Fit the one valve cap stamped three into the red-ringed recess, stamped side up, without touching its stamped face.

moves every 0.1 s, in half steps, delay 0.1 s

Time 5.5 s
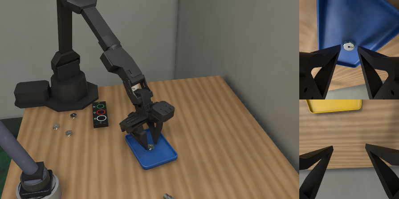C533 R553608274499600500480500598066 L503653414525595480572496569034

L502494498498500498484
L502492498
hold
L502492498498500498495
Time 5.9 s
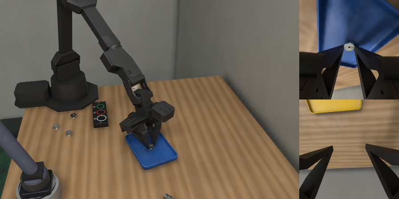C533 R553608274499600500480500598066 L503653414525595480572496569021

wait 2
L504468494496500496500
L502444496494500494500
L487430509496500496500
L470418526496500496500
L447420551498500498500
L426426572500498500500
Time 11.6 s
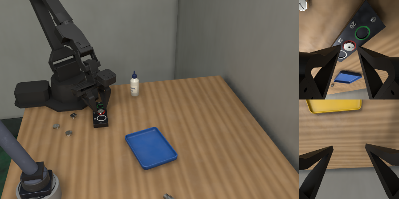C533 R553608274499600500480500598066 L460651456522596483571496570034

L509468490
L507450490
L507430490
L506410492
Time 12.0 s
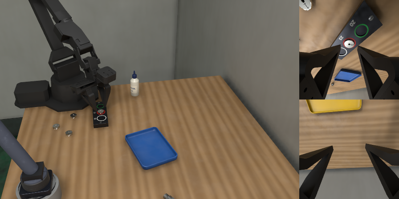C533 R553608274499600500480500598066 L460647456522596483571496570034

L506402494
L504410494
L504428496
L504450494
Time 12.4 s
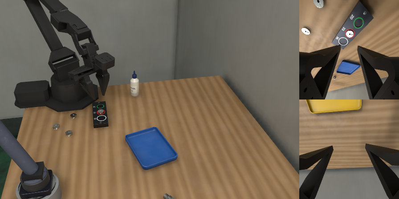C533 R553608274499600500480500598066 L460635456522596483571496570034

hold
hold
hold
hold
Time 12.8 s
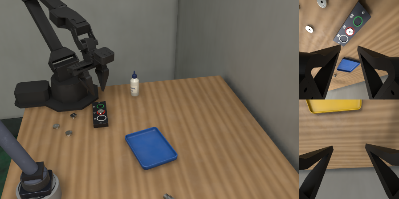C533 R553608274499600500480500598066 L460632456522596483571496570034

hold
hold
hold
hold
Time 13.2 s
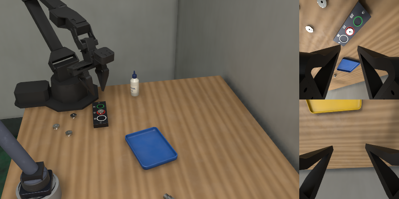C533 R553608274499600500480500598066 L460632456522596483571496570034

hold
hold
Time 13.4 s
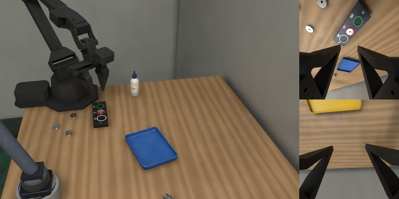C533 R553608274499600500480500598066 L460632456522596483571496570034

hold
L504484494
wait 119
L504490496
hold
hold
hold
hold
hold
hold
hold
hold
hold
hold
hold
hold
hold
hold
hold
hold
hold
hold
hold
hold
hold
hold
hold
hold
hold
hold
hold
hold
hold
hold
hold
done
